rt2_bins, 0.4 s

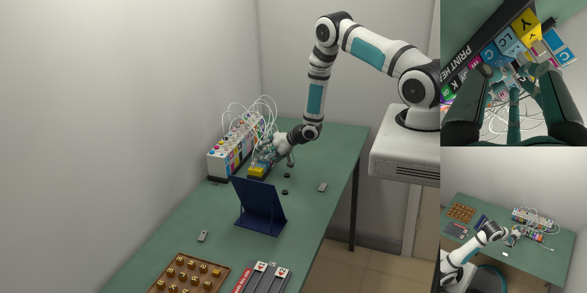R 655 -223 897, 83 0 -56, 56 -4 83, 30, tips 0 -20 146, 23 -7 146, 13 20 147, -13 21 148, -22 -7 146. Base. Camera 23 1170 1775, 45 -75 -48, -88 -46 -10

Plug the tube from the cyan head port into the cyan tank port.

0 111 128 140 128 128 128 209 128 128 128 125 128 128 128 126 127 129 125 127 129 128 128 128 128 128
